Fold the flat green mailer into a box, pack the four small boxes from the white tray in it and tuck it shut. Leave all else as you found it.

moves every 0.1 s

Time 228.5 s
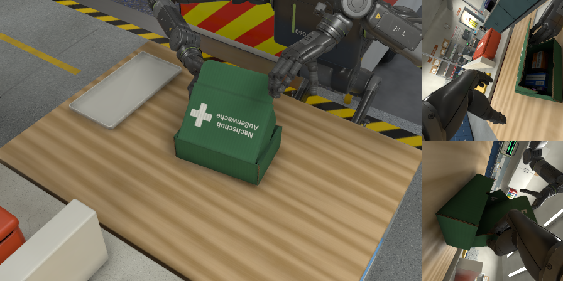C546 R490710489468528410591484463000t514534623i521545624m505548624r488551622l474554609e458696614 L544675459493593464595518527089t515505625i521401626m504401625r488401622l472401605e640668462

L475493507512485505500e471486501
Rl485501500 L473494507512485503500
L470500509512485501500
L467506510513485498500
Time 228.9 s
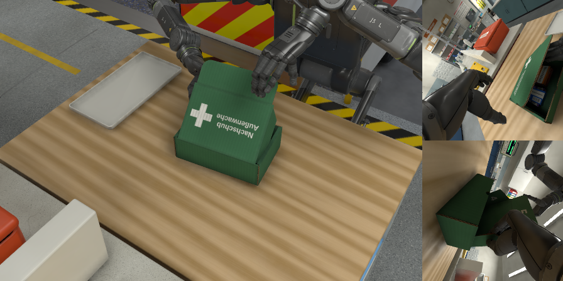C546 R490710489468528410591484462000t515534623i521545624m505548624r488552622l474554609e457696614 L534674463496598478586514549089t515505625i521401626m504401625r488401622l472401605e627663462

L464511512513486496500
Rt513526489i497482490l484501501 L463512512513486495500
L463513513513486495500
L464513512513486495500
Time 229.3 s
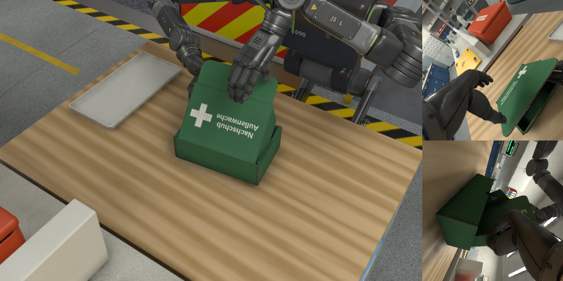C546 R490710489468528410591483463000t515534623i521545624m505548624r488552622l474555610e457697614 L519679468505600497576498565089t515505625i521401626m504401625r488401622l472401605e609661466

Rl483500500 L464513512513486495500
L470511510511488496500
L482507507507493498500
hold
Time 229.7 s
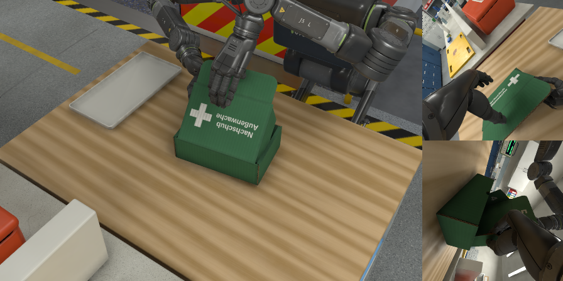C546 R489710489468528409591483463000t515534623i521545624m505548624r488552622l474554610e457697614 L509683472510599511566485574089t515505625i521401626m504401625r488401622l472401605e594661472

Rt513526489m500492495l482500500
hold
hold
hold
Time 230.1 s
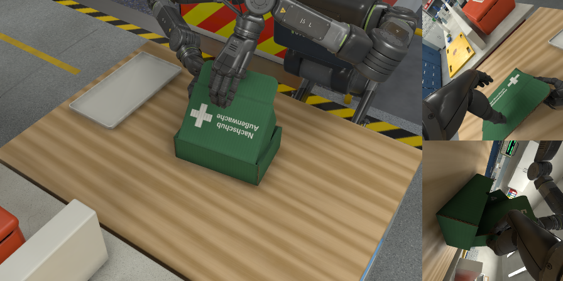C546 R490710489468528409591483463000t515534623i521545624m504548624r488552622l474555610e458697614 L510683472510599510566486574089t515505625i521401626m504401625r488401622l472401605e594661472

R500501501t508516494i498489494m501495497l490499500 L501500503500496500500e499495502
R501500502t501503499i500498499m500499499r500499500l498500500 L502500505500493500500
R502499503t500499500i500501500m500501500r500501500l500501500 L502499505500493500500
R503497505t500499500i499501501m500502500r500502500l501502500
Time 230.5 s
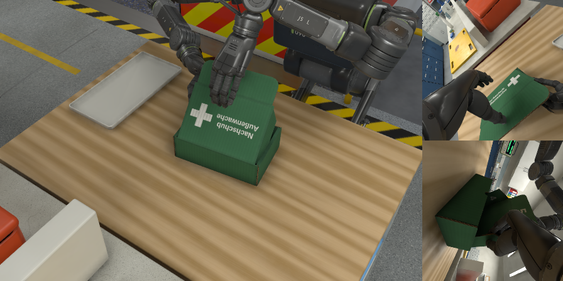C546 R490711489468530410591483462001t515532624i522547624m504550624r487553623l474556610e458696614 L510684473509599511561486578089t515505625i521401626m504401625r488401622l472401605e594660472

R506492511t501499500i499502501m500502500r500503500l500503500 L502499501
R510486518t501498500m500502500r500503500l500503500
R513483523t500493500i500510500m500510500r500508499l500506499
R513484523t500488500i500518501m500516500r500514500l499512499
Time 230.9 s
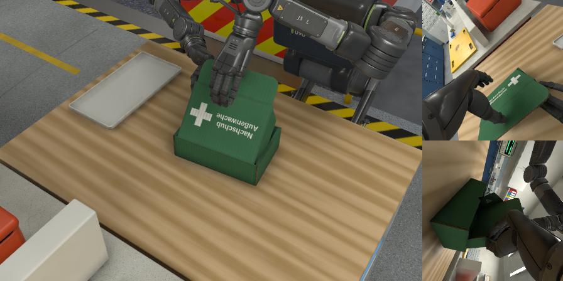C546 R493706496468530410591483462011t515528624i521551625m504556624r487558622l475560610e458695619 L510684473509599511560486578089t515505625i521401626m504401625r488401622l472401605e594659472

R506489517501499500500t500485500i500522500r500517500l498517499 L502499500t500501500
R497494511502499500500t500484501i500520501m500516501r500518500l498516500
R492497507502498499500t500483501i500521500m500518501r500518499l498519500
R491498507502498499500t500482500i500521500m500519501r500514500l499518499 Lt500501499
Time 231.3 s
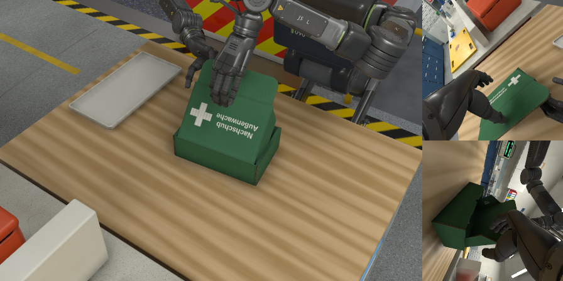C546 R492704501470533410591483463055t515508625i521579626m504578625r487581622l472584610e459690625 L510684473509599511560486578090t515506625i521401626m504401625r488401622l472401605e594659472

R490498507502499499500t500482499i500521499m500521500r500517500l500517497e502479510
R489498507502499500500t500488500i500514500m500516500r500514500l500510497e502485511
R490498507502499499500t500495500l500505498e503493508
R491499507502499499500t500501500i500502500e502503510
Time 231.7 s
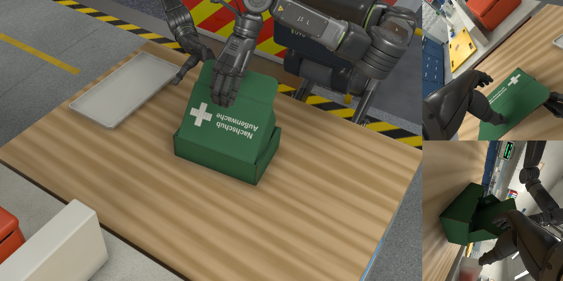C546 R487704503471535411592483464088t515494625i521597626m504596625r487597622l472597606e460684629 L510684473509599511560485578090t515506624i521401626m504401625r488401622l472401605e594660472

R490495507502499499500t500504500
R483495510507501497500
R473490510512503495500 Lt500499501
R470488502516504493500
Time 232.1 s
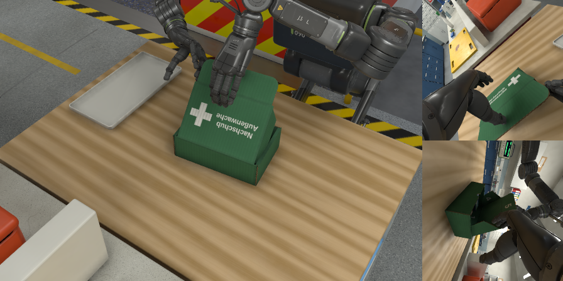C546 R479702507472546416590482460085t515497625i521596625m504597625r487597622l472597606e461685632 L510683473509599511560486578089t515505624i521401626m504401625r488401622l472401605e594660472

R471490492517503492500 L502501502
R475491479518501492500 L506511510
R478493470518499492500 L511524519t500501500
R483494464518497492500 L515534525
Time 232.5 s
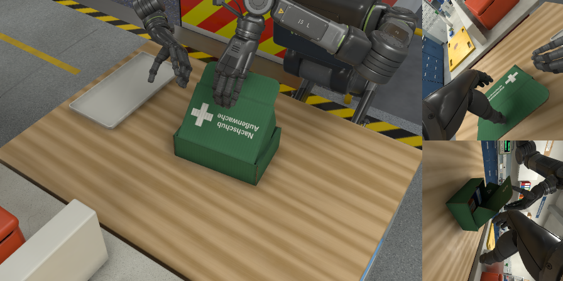C546 R469700499478567429588482456085t515497625i521596625m504597625r487597622l472597606e458681621 L512689478509599511560486578090t515506625i521401626m504401625r488401622l472401605e595662471

R488496462517496491500 L514537524
R497500460515495489500 L512539521e507518492
R506506457514494488500 L510540518t500500499
R513511454513493488500 L509540515498501501500
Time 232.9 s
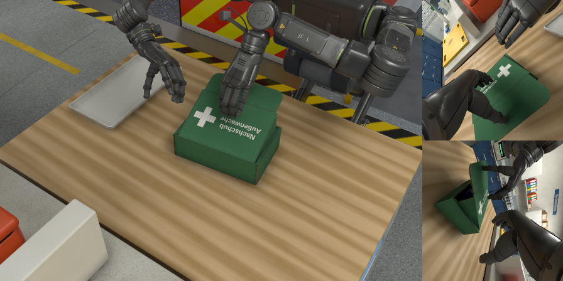C546 R469702484494582444588478459085t515497625i521596625m504597625r487597622l472597606e457677597 L516704486509599511560486579090t515506625i521401626m504401625r488401622l472401605e598669468

R514513452513493487500 L508538512497500503500
R513511454512494488500e522502429 L506531508494500505500
R512509456512494488500e531505428 L504525506492500507500
R516510459510495490500e536509429 L504518505489500508500
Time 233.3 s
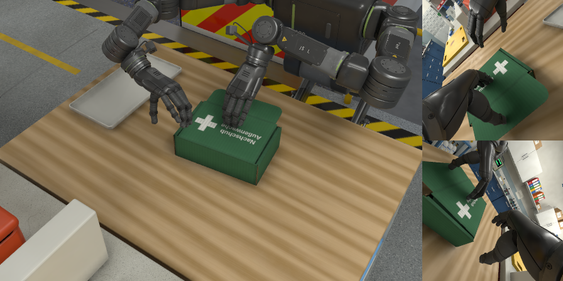C546 R474707467514590458588469463085t515497625i521596625m504597625r487597622l472597606e465678569 L517716488502600502561497579090t515506624i521401626m504401625r488401622l472401605e599675466

R522513460509496492500e544514430 L504514504487500509500
R531514463506498495500e541511444 L503511503486500510500
R540514466e532508462 L503511503487500510500t500500501
R539518473 L503512503487500511500
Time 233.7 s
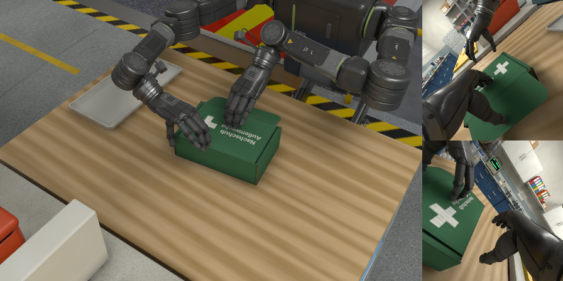C546 R487713453521592466587466463085t515497625i521596625m504597625r487597622l472597606e480683548 L518719489488598484560520578090t515506624i521401626m504401625r488401622l472401605e600677465

R530522482 L503512502486500511500
R518520491 L502513501485500511500e496507501
R509511497 L502513500485500510500t500499500
L502512500485500511500t500492502i500504501m500503501
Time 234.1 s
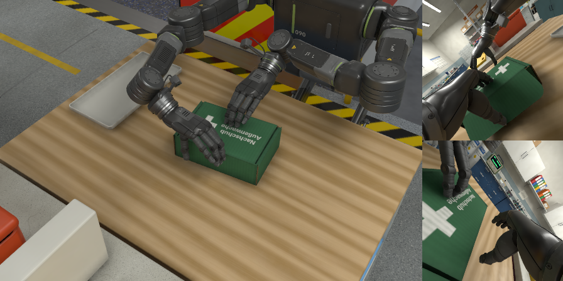C546 R494719449520592465587467463085t515497625i521596625m504597625r487597622l472597606e482687545 L518722489474590467555543572093t515508624i521400625m504399625r488401622l472401605e599679466

R500499501 L502512498485500511500t501484503i500508502m500505501
L501509498492500506500t501480503i500510502m500506500
L499504496502500498500t501480503r500505500l500504502
L498498497510499491500t501494501i500505501m500503500e505493498
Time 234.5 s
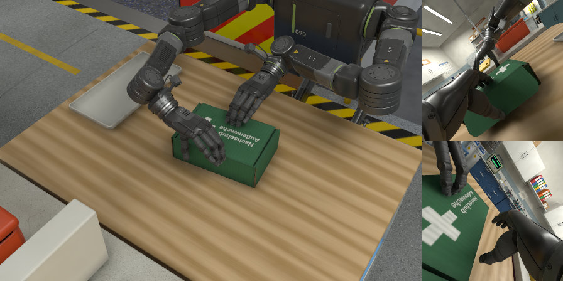C546 R494719449520591465587467463085t515497625i521596625m504597625r487597622l472597606e482687545 L518723489469587462553549569080t515496627i521402626m504401625r488403622l472402606e598681466

R500499500 L498495497513499488500t501502499i500502500m500501500
L499493498514500488500t500503499r500497500l500498499
L499492498515500488500t500500499i500503501m500502501r500495500l500496498
L500490502513500490500t500495501i500504501
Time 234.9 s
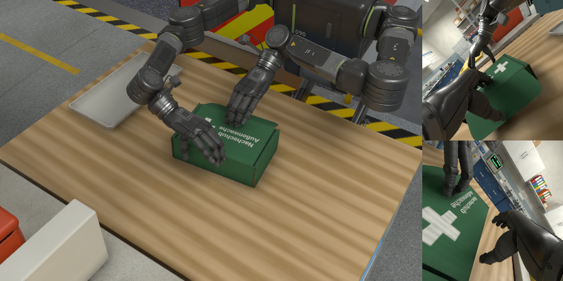C546 R494719449520591465587467463085t515497625i521596625m504597625r487597622l472597606e482687545 L518720489483596478559528576082t515500626i520403626m504402625r488401622l473403606e600678465

L503490508508500493500t500494501
L506493514t500499500i500502500m500501500
L509497516498500501500t500503500i501500500e496494502
L508500513497500503500t499510498i501495499m500497500e496497502
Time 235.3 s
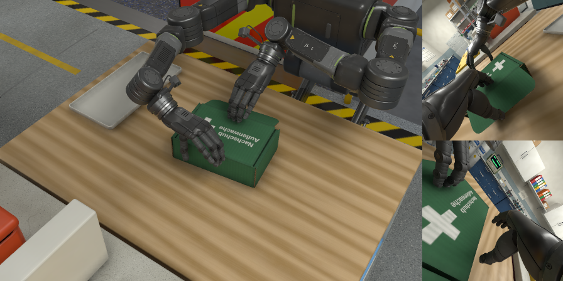C546 R493719449520591465587467463085t515497625i521596625m504597625r487597622l472597606e482687545 L520719494486597481560524577080t515498626i521405627m504403625r488400622l473402606e599676466

L505500507
Lm500498500
hold
hold
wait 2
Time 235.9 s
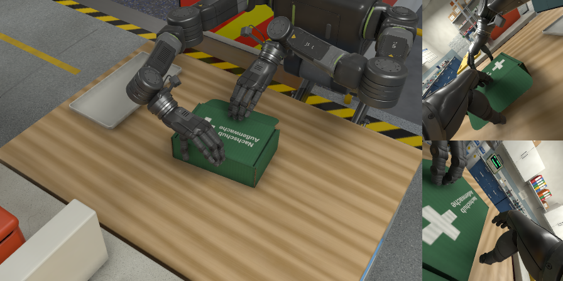C546 R494719449520591465587467463085t515497625i521596625m504597625r487597622l472597606e482687545 L521719495484597480559525576090t515505625i521401626m504400626r488400622l473402605e598675466

R502499502
L501500501
hold
hold
hold
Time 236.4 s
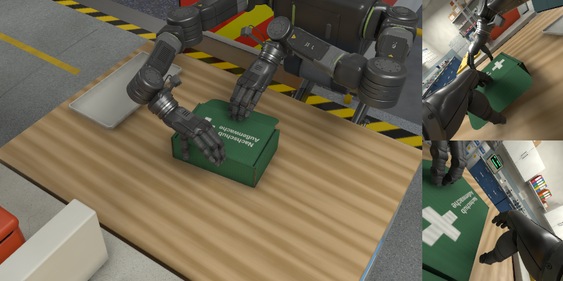C546 R494719449520591465587467463085t515497625i521596625m504597625r487597622l472597606e481687546 L521719495484597480559525577090t515505625i521401626m504400626r488400622l473402605e598676466

R499512502 L501502500494501504500
R498523503500501500500 L501505500489501508500
R499523506 L501508501485501511500
R503510509 L501508501485500512500
